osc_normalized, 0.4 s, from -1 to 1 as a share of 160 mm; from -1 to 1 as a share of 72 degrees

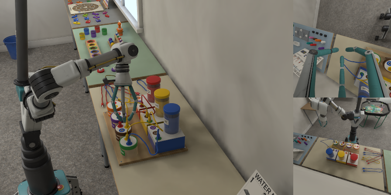R 388 -496 367, -19 -40 -90, 39 81 -44, 27, tips 0 -20 199, 17 10 199, -17 10 199. Base. Camera -21 -1603 1224, 36 76 -54, 90 -44 -3

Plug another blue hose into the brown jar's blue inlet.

[0.000, -0.016, -0.007, 0.002, 0.000, 0.000, 0.68, 0.000, 0.000, 0.000, 0.000, 0.000, 0.000, 0.000, 0.000, 0.000, 0.029, 0.106, 0.011]
